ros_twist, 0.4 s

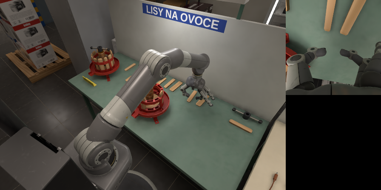R 718 -193 98, -4 0 -100, 7 -100 0, 39, tips 0 -33 157, 30 125 157, 0 29 160, -30 123 159. Base. Camera -100 -361 926, 59 41 -70, 51 -86 -7

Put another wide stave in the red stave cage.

twist: {linear: {x: 0.076, y: -0.092, z: -0.107}, angular: {x: 0.02, y: -0.05, z: -0.70}}
gripper: {position: 0.039}
thumb: {thumb_x: 0.000, thumb_y: 0.000, thumb_z: 0.000}
index: {index_x: 0.000, index_y: 0.000, index_z: 0.000}
middle: {middle_x: 0.000, middle_y: 0.000, middle_z: 0.000}
ring: {ring_x: 0.000, ring_y: 0.002, ring_z: -0.003}
cmd_vel: {linear: {x: 0.000, y: 0.000}, angular: {z: 0.000}}
